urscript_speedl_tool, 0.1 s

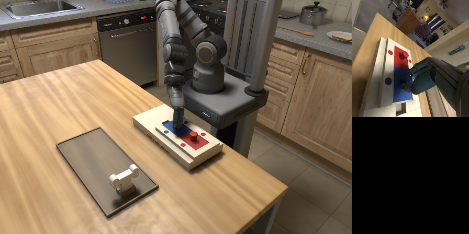R 14 504 704, -5 99 -9, 7 -8 -99, 15, tips 13 22 104, 18 51 105, 4 49 105. Base. Camera 565, 1 56 83, 100 -2 0

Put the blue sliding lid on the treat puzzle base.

speedl(in_tool([0.000, 0.000, 0.000, 0.00, 0.00, 0.00]), a=5)
rq_move(200)
set_thumb([-0.002, -0.013, 0.000])
set_index([0.002, 0.016, 0.001])
set_middle([-0.001, 0.015, -0.001])
set_base([0.000, 0.000, 0.00])
